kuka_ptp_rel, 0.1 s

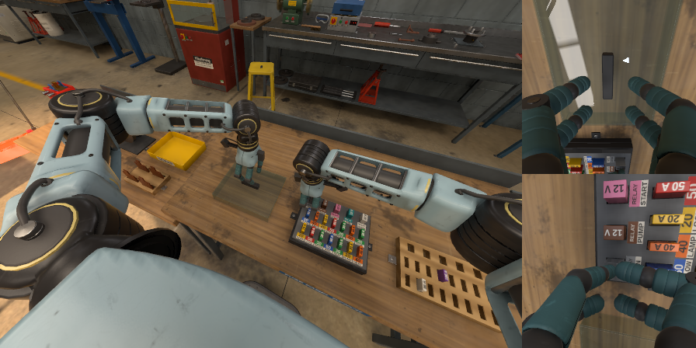R joints 84 4 -100 85 -110 88 80, 470 22 76, 23 -19 -95, -97 -8 -22, 0, tips 1 1 132, 19 13 106, -19 12 106, -19 -12 105. L joints 91 63 -100 116 -94 81 57, 426 242 111, 0 0 -100, 100 6 0, 38, tips 19 27 131, 19 -27 131, -19 -27 131, -19 27 131. Torso joints 773. Base. Camera 121 38 586, 54 29 -79, 47 -88 0

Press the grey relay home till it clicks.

L: GRIP(37.9)
